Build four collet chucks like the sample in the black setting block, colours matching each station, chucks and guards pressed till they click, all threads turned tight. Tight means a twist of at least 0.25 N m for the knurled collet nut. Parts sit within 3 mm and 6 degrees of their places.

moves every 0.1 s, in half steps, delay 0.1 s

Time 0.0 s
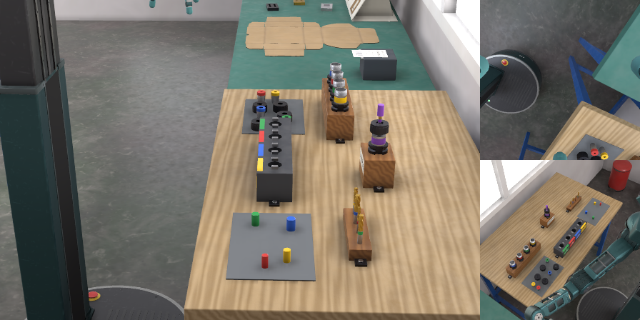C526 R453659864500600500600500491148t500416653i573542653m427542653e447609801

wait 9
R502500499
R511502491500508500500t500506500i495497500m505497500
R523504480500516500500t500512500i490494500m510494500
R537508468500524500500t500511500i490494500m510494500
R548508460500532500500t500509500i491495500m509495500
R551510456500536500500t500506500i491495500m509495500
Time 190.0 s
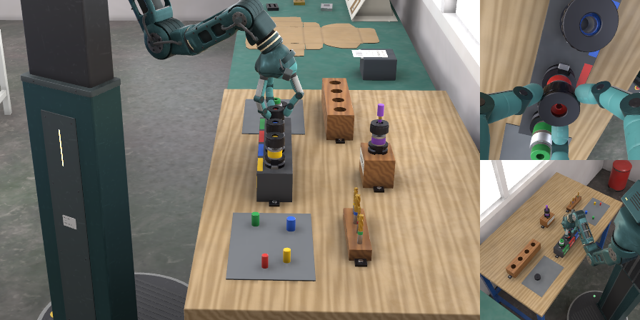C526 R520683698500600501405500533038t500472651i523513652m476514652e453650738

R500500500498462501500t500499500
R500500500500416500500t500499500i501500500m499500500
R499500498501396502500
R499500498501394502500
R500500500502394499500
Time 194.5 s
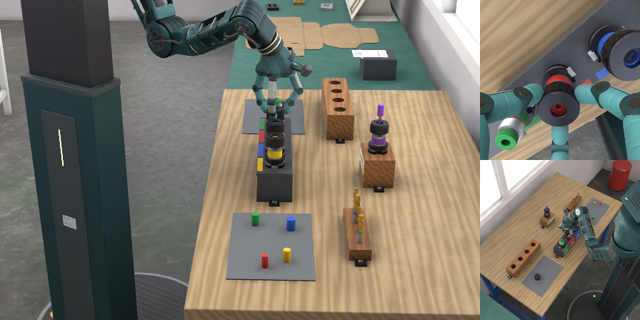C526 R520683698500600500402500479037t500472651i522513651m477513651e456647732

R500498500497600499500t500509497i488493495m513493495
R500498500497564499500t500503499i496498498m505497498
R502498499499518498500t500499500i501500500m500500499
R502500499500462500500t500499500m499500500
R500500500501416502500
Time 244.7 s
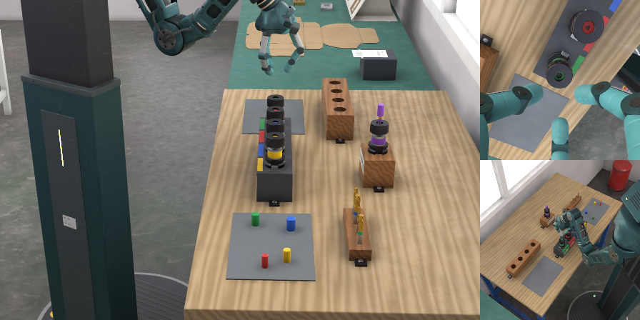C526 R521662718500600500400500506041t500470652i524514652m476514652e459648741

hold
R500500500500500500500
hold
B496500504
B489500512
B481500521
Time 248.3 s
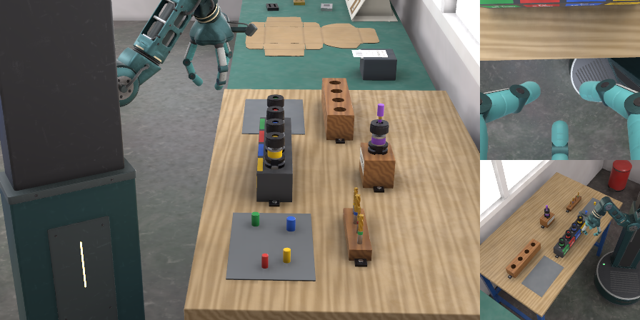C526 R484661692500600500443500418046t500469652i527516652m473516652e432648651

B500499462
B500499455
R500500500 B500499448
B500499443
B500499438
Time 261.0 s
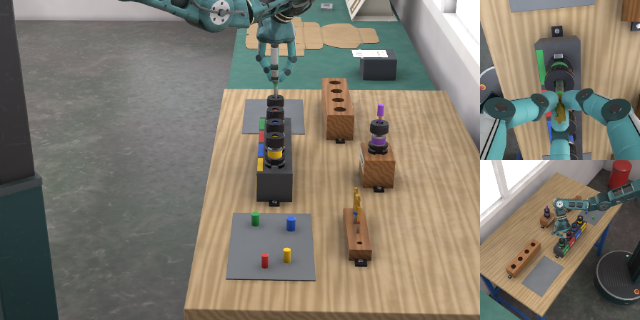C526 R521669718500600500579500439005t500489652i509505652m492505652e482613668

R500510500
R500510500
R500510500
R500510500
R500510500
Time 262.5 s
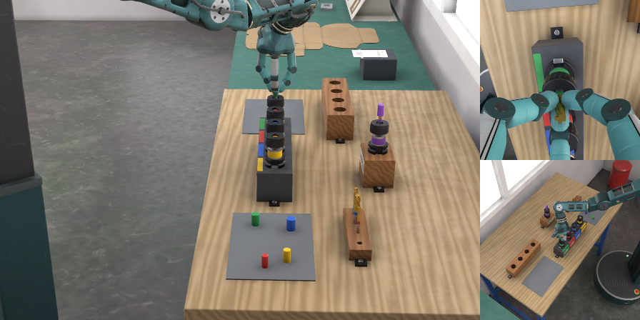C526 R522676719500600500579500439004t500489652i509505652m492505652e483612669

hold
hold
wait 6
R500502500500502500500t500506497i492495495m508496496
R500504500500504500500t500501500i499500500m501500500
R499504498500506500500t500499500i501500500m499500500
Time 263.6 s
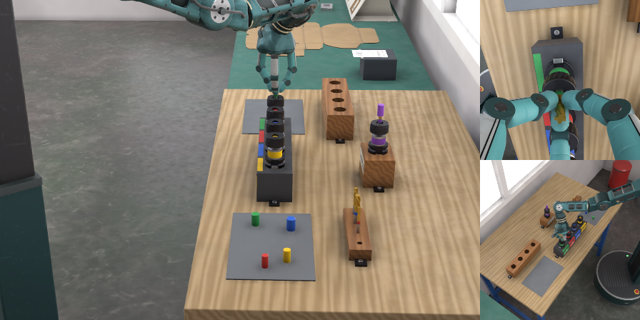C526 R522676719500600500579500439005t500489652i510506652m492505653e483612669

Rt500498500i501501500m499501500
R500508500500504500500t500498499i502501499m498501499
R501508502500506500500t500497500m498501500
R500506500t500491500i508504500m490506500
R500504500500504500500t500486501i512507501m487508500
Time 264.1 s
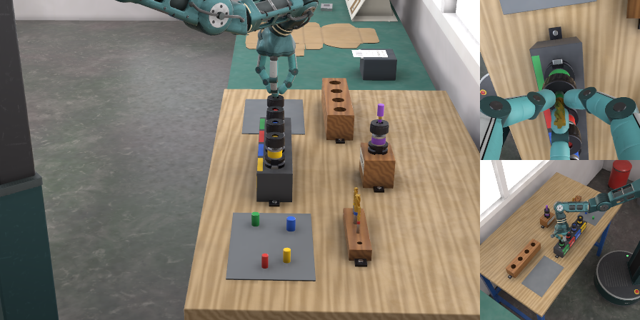C526 R522677719500600500576500435012t500485652i512507652m489507653e482614668

R499504498500504500500t500483501i515509501m484509500
R499506498500504500500t500489500
R500506500500506500500i507504500
R501506502
R500514500
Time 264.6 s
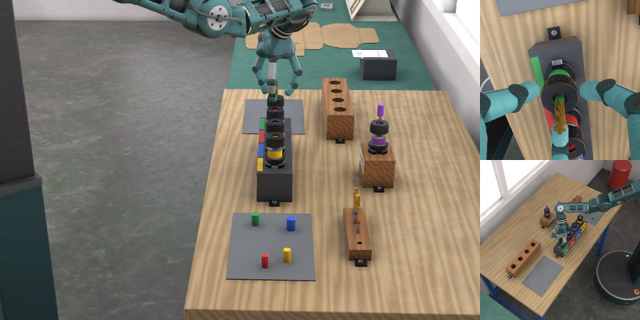C526 R521679718500600500573500432049t500467652i528516653m472516653e481616667

R500522500
R500522500
R500514500t500502501i497498500m503498500
R500508500t500504501i495497500m505497500
Rt500505500
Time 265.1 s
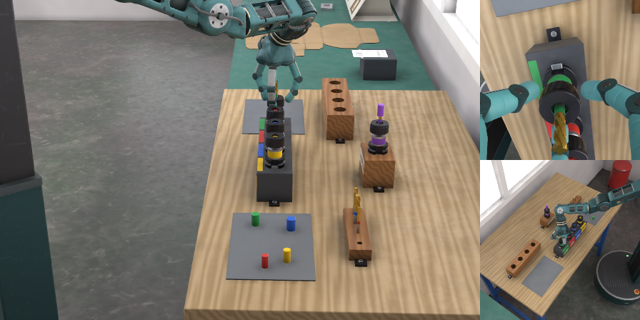C526 R521683718500600500573500432047t500468653i528516653m473516653e482615668

Rt500506500i495497500m504498500
R500500500t500508497i491495496m510494496
Rt500514494i483490491m518490491
Rm518490491
R500500500500506500500t500511496i486492494m516491493
R500498500500528500500t500513495i484491493m517490492
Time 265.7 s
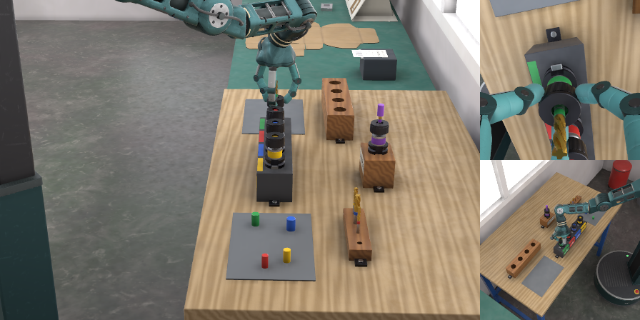C526 R521684718500600500573500432037t500473652i523513652m477514652e482614668

R500498500500552500500t500514494i483490492m518489491
R500500500502564499500
R500498500502566499500
R500498500502566499500
R498500501500566500500
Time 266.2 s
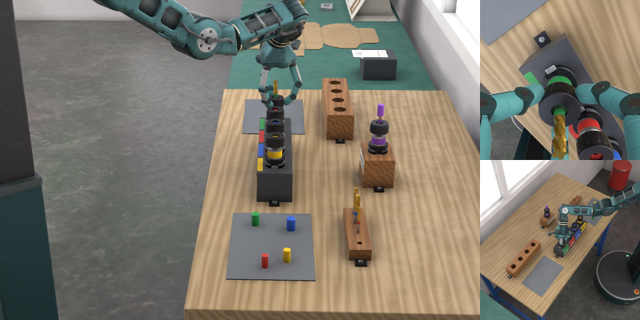C526 R521684718500600500536500407037t500473652i523513652m477514652e475627663

R498498501499564498500
R500498500499564498500t500515494i482490491m520488490
R500498500502566499500t500514495i483490492m519489491
R500498500502566499500t500515494i481490491m520488490
R498498501500566500500t500517493i479488489m522487488
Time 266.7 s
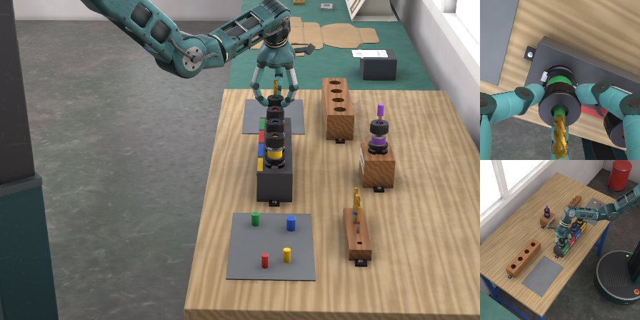C526 R521684718500600500475500403037t500473652i523513652m477514652e467636660

R499498503499562498500t500514494i483490492m518489491
R501498502499540498500t500505499i494497498m506496498
Rt500499500i501500500m499500500
Rt500497501
Rt500497500i501500500m499500500
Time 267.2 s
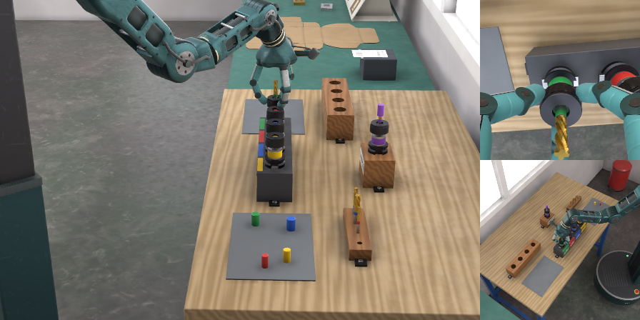C526 R522683719500600500439500421039t500474652i524514652m475514653e463638661

Rt500497500i501501500m499501500
hold
Ri501500499
R499500498500494500500
R499500498501458502500
R499502498499420503500
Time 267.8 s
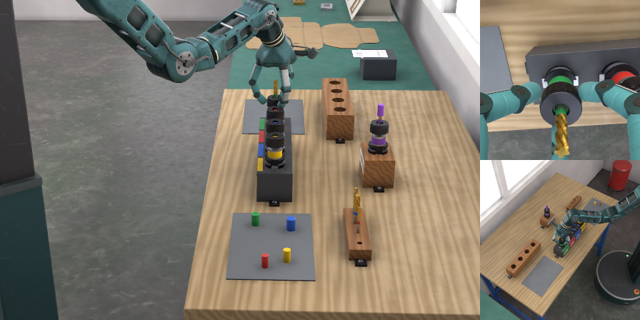C526 R521683719500600500443500418044t500470652i526515652m473515653e463638661

R500500500500404500500
R502500499500400500500t500499500i501501501m499500500
R502500499501398502500
R501500502501402502500
R501498502501412502500
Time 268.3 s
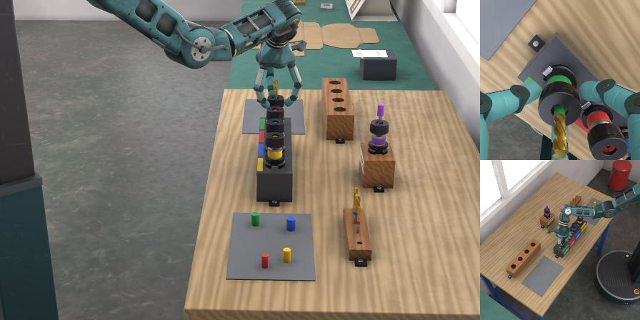C526 R521684718500600499530499405046t500469652i527516652m473516653e472630662

R502498499501424502500
R502498499500436500500
R500498500500464500500
R498500501500488500500
hold
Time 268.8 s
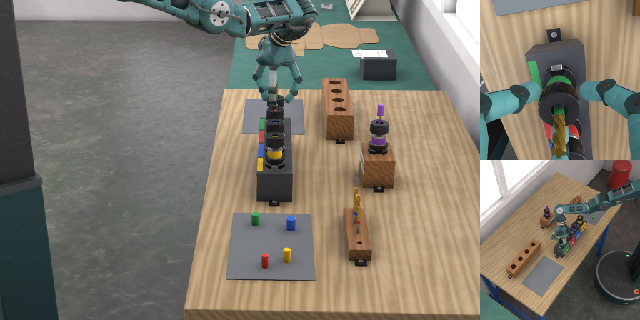C526 R521683718500600500575500434047t500469652i527516652m473516653e482613668

Rt500503500i497498500m503498500
Rt500504500i496498500m505497500
Rt500504500i496497500
Rt500501500i499499499m502499499
Rt500511495i485491493m516491492
Rt500522490i473484484m528484483
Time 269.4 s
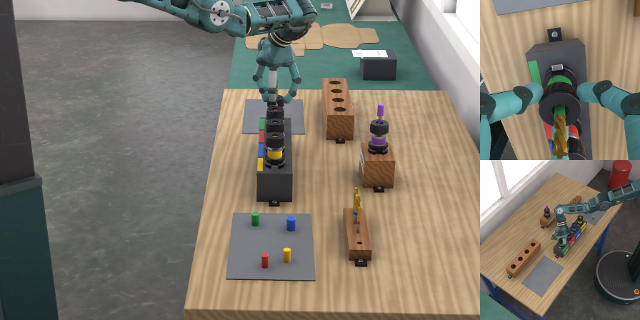C526 R521684718500600500575500434040t500472652i525514653m475514653e482613668

R500498500500506500500t500524488i470482481m531482480
R500498500500530500500t500525488i469482481m531482480
R500498500500556500500i469482480m531482480
R500498500500568500500
R500498500502564499500
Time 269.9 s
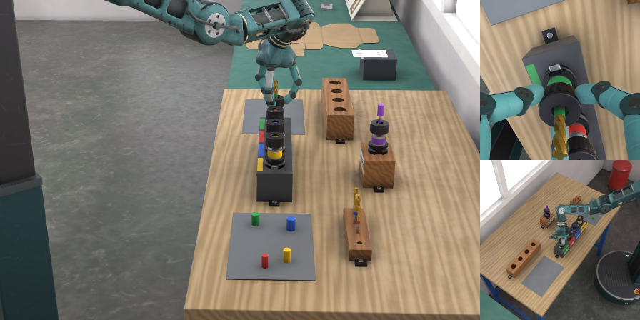C526 R521684718500600500560500420036t500473651i522513651m477513652e479621665

R498498501502548499500i471483482
R498500501500486500500
R498500501
hold
hold
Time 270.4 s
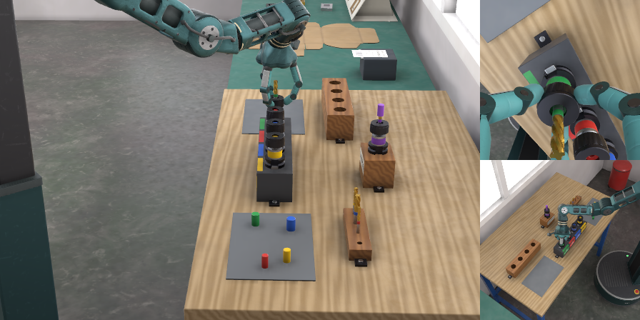C526 R522684718500600500546500411036t500473652i521512651m477513652e477625664

hold
Rt500517493i481489490m522487489
Rt500504498i495497498m505497498
Rt500499500i501500500m499500500
Rt500499500
Rt500499500i501501500m499501500
R498494501t500498500i501501500m498501500
R500478500t500496500i502501500m497502500
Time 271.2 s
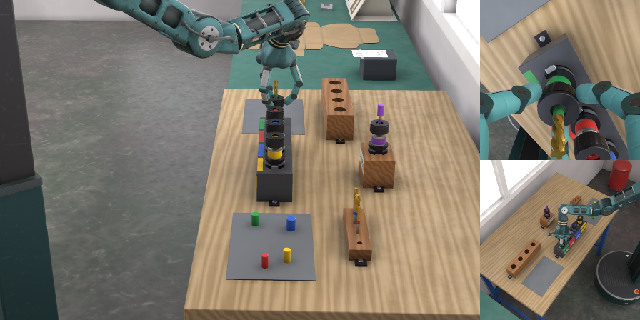C526 R522684718500600500545500411041t500470652i524514651m475514652e476625663

R500458500500502500500t500500499i500500499m500500499
R502434499499508498500t500502500i500500499m500500499
R502418495499516498500t500501500i501501500m500500501
R505422481500520500500t500500501i502501501m499501501
R512436459499520503500t500499501
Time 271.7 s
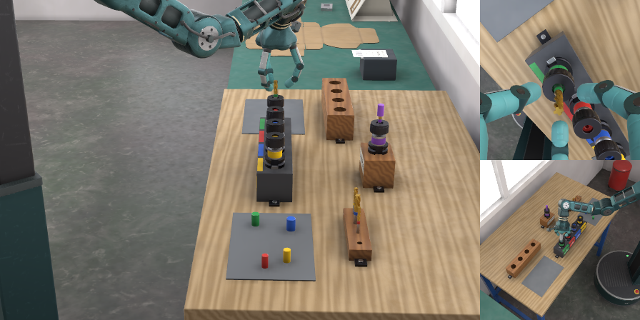C526 R522670718501600500540499408043t500470652i525514651m474515652e476625664

R521460431499522503500i502501501
R528482409500524500500
R529500399500526500500
R531512398498526501500
R531522398498526501500
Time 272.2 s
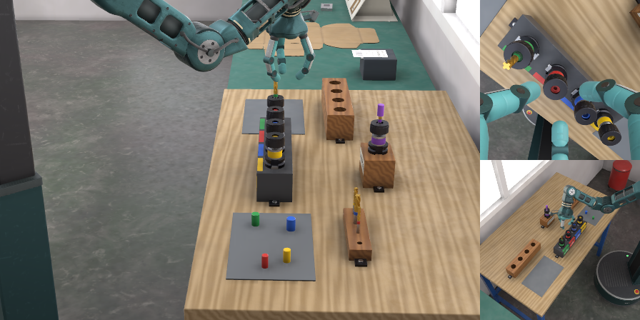C526 R528661699500600500519500402046t500469653i527516652m473516652e478631653

R529528399499526498500
R530530401499526498500
R530528401498526501500
R529528399498526501500
R529530399500526500500
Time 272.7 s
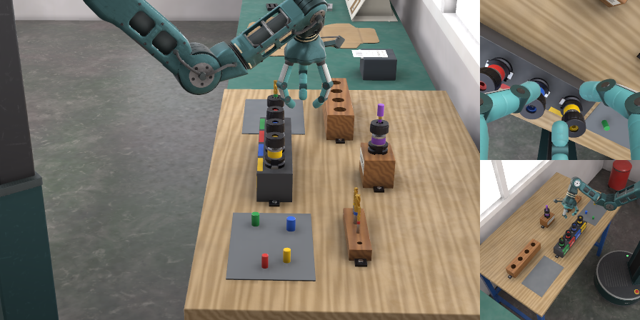C526 R536668672500600500494500400046t500469653i527516652m473516652e477637638

R530530401499526498500
R530530401499526498500
R528530402500526500500
R528530402498526501500
R530528401497528499500
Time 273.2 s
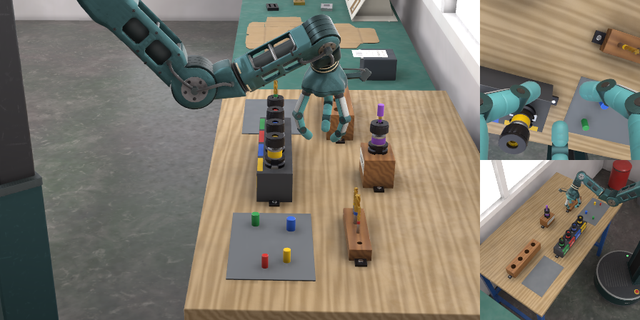C526 R544676644500600500470500405046t500469653i527516652m473516652e477639625

R530528401499526498500
R529528399499526498500
R530528401499526498500
R528526407499526498500
R524524416499522498500
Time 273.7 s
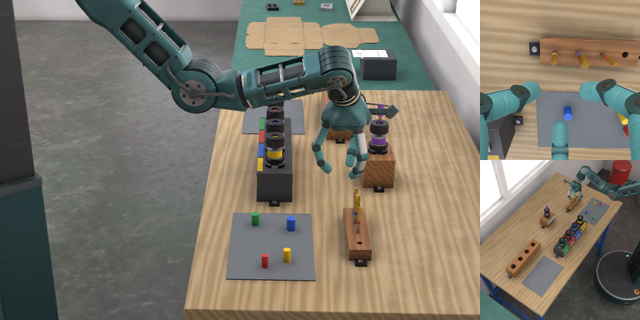C526 R553684617500600500447500415046t500469653i527516652m473516652e479636613

R518520433499518498500
R513512454500512500500
R508506477500506500500
hold
hold
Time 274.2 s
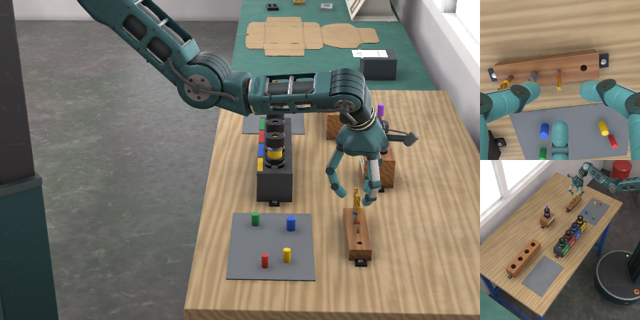C526 R557689601499600500435500424046t500469653i527516652m473516652e483631606

hold
R502504504t500503500i498499500m502499500
R505512504t500509500i493496500m507496500
R504516503t500512500i490494500m510494500
R501516502t500511500i490494500m510494500
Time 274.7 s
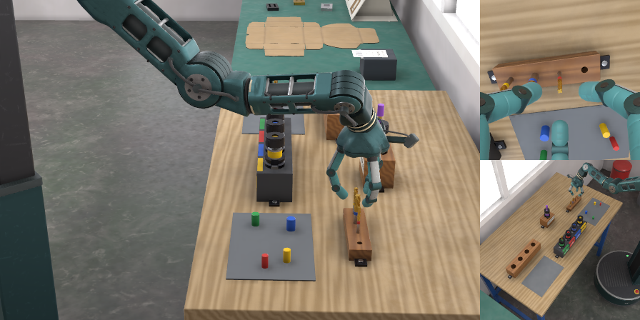C526 R558690602500600500435500424041t500472653i525515652m475515652e483631606

R500516500t500506500i496498500m505497500
R500518500t500503500i496498500m504498500
R500518500t500504498i496498498m504497498
R500518500t500501500i498499500m502499500
R500518500
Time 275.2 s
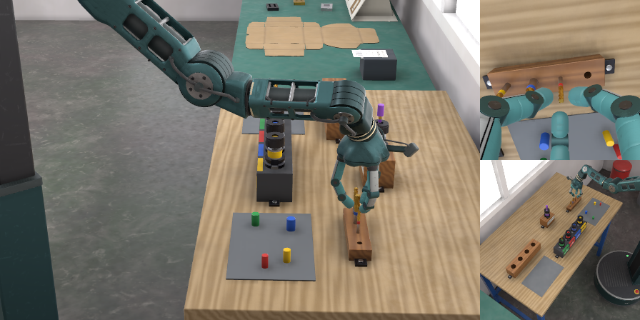C526 R558695602500600500435500424018t500484652i516509652m485509652e484630606

R500516500t500501501i500500501m501500501
R500518500t500505500i497498500m504498500
R497518499i496498500m505497500
Rt500505500i496498500m505497500
R500504500t500505500i496498500m505497500
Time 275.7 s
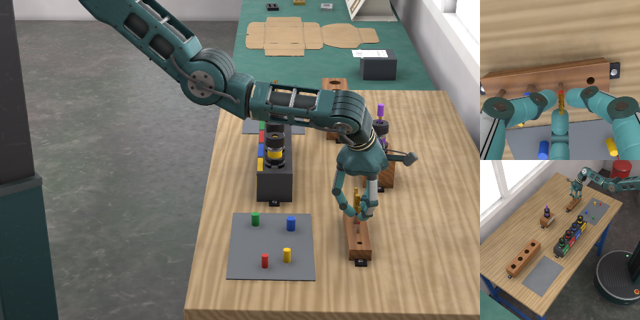C526 R558699602500600500435500424011t500488652i513507652m488507653e484629606

Rt500505500i496498500m505497500
Rt500505500i496498500m505497500
Rt500503498i496498498m505497497
Rt500507495i490494493m510494492
Rt500512492i484491489m516491488
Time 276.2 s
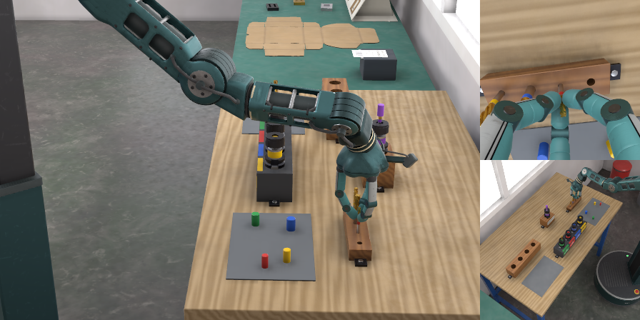C526 R558700602500600500435500424003t500492653i510506653m492504654e484629606

Ri484491489m516491489
R500496500
R500480500
R498458501500498500500
R497430506500492500500
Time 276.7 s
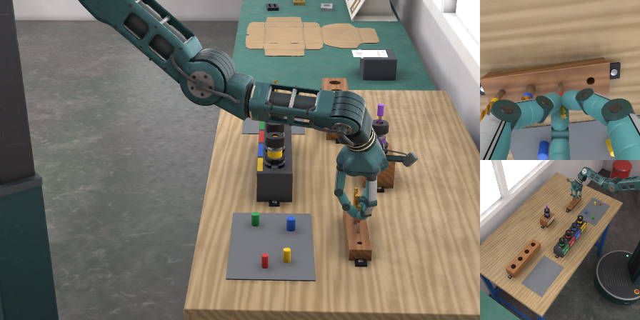C526 R558698602500600500435500424000t500493651i509505652m493504652e484630606

R494410515500484500500
R488406532500476500500
R481410552500472500500
R473426572501470502500
R468442586499468503500
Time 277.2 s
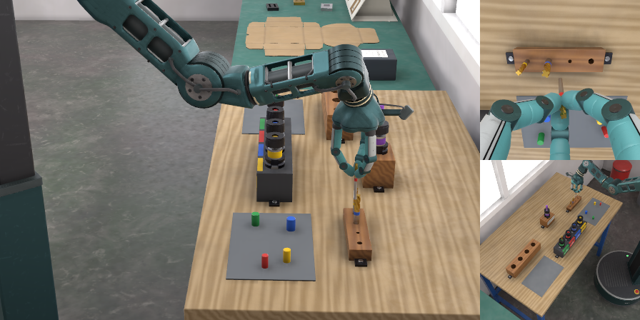C526 R555676608501600500448500414000t500493651i509505652m493504652e483632608

R464460595499468503500
R462472601501470502500
R461482604501470502500
R463488603501470502500
R461490604501470502500
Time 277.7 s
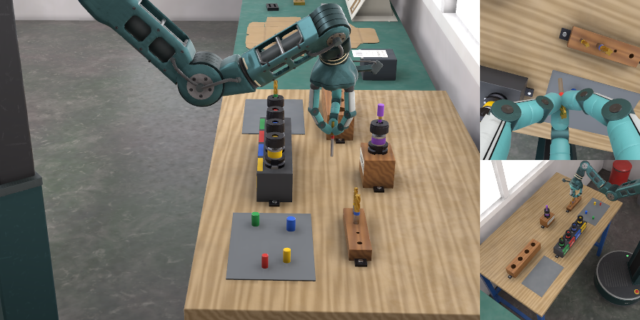C526 R545665634501600499475500403000t500493651i509505652m493504652e481635620

R461488604501470502500
R461488604501470502500
R461488604501468502500
R462488601500470500500
R462488601500470500500
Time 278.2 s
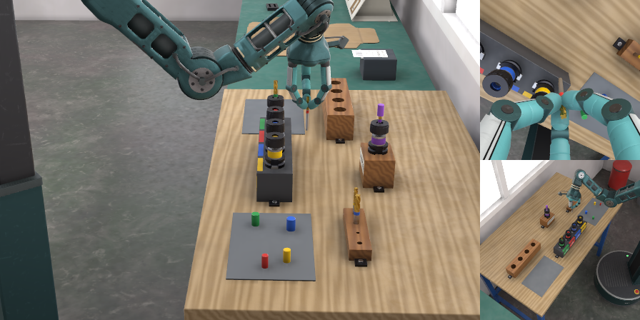C526 R535662662500600499504499400000t500493651i509505652m493504652e479637634

R460488602503470501500
R463490603503470501500
R465496597501472502500
R466502587500474500500
R476514564500478500500
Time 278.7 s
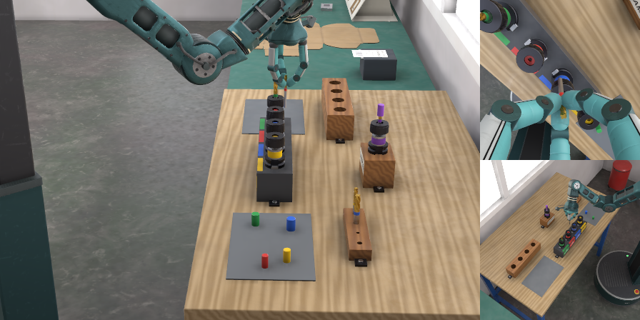C526 R524660689500600499531499405000t500493651i509505652m493504652e477634648

R485522536501486502500
R494514515503494501500
R499504503502498499500i484491490m516492490
Rm516492490
R500500500m516492490
